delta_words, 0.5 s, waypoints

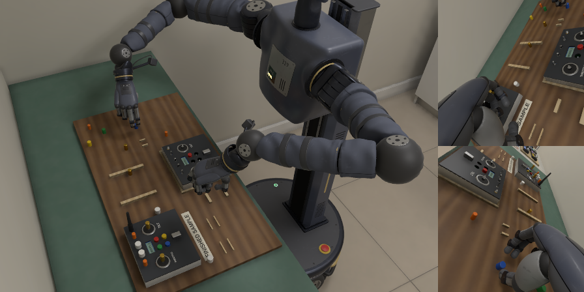R -282 968 1131, 1 100 -5, 20 -5 -98, 26, tips 15 26 124, 23 67 125, 6 67 125, -10 40 66, -22 39 60. L -20 881 746, 0 100 0, 98 0 -17, 15, tips 17 -25 106, 17 -68 108, 6 -44 74, -10 -40 66, -21 -39 60. Base. Camera 1018, 1 69 72, 100 -1 0

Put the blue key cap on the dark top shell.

R down 18 tipaway 0 close 14t500508500i500492500m500492500r500500500l500500500 L right 0 close 1t500500500i500501500m500500500r500500500l500500500 B500500500
